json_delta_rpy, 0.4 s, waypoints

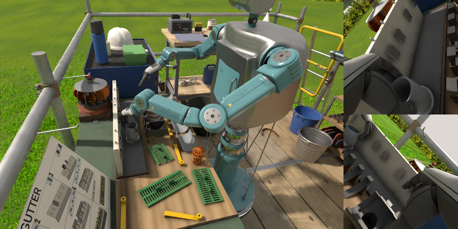R 455 -324 904, 24 7 -97, 93 28 25, 72, tips 15 -12 123, 16 106 124, 6 44 74. L 592 1 850, 0 0 -100, -69 72 0, 49, tips 15 -14 124, 21 -78 125, 4 -78 125. Base. Camera 616 786 1456, -22 -79 -57, -97 25 4

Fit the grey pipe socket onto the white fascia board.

{"right": {"position": {"x": 5.0, "y": 19.4, "z": -24.0}, "rotation": {"roll": -1.0, "pitch": 2.5, "yaw": -6.3}, "grip": 0.74, "thumb": {"thumb_x": -0.2, "thumb_y": 0.3, "thumb_z": 0.1}, "index": {"index_x": 0.2, "index_y": 0.1, "index_z": 0.4}, "middle": {"middle_x": 0.2, "middle_y": 0.2, "middle_z": 0.7}}, "left": {"rotation": {"roll": 0.0, "pitch": 0.3, "yaw": 0.0}, "grip": 0.55, "thumb": {"thumb_x": 0.0, "thumb_y": 1.4, "thumb_z": 0.1}, "index": {"index_x": 0.1, "index_y": -1.6, "index_z": 0.0}, "middle": {"middle_x": 0.2, "middle_y": -1.7, "middle_z": 0.0}}, "base": {"forward": -0.4, "left": -0.3, "turn_left": 0.0}}
